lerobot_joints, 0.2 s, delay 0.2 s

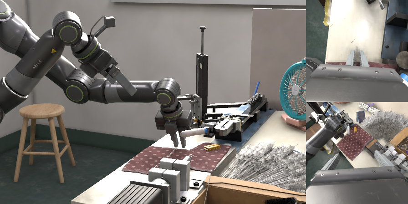R joints 54 -22 85 12 -99 160, 614 129 273, 37 57 -73, 80 -60 -6, 110. L joints 44 22 49 -5 -90 -92, 647 454 16, 3 42 -91, 100 4 6, 16. Torso joints 669. Camera 1244 -1006 549, -42 88 -24, 90 43 -1
{"right_j1.pos": 53.9, "right_j2.pos": -22.1, "right_j3.pos": 85.3, "right_j4.pos": 12.4, "right_j5.pos": -99.0, "right_j6.pos": 160.4, "right_grip.pos": 100, "left_j1.pos": 43.6, "left_j2.pos": 21.9, "left_j3.pos": 49.2, "left_j4.pos": -5.1, "left_j5.pos": -90.1, "left_j6.pos": -91.7, "left_grip.pos": 14, "t1.pos": 669.4}

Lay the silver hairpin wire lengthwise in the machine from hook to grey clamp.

{"right_j1.pos": 53.9, "right_j2.pos": -22.1, "right_j3.pos": 85.3, "right_j4.pos": 12.4, "right_j5.pos": -99.0, "right_j6.pos": 160.4, "right_grip.pos": 100, "left_j1.pos": 43.5, "left_j2.pos": 21.9, "left_j3.pos": 49.6, "left_j4.pos": -5.0, "left_j5.pos": -90.3, "left_j6.pos": -91.7, "left_grip.pos": 0, "t1.pos": 669.3}
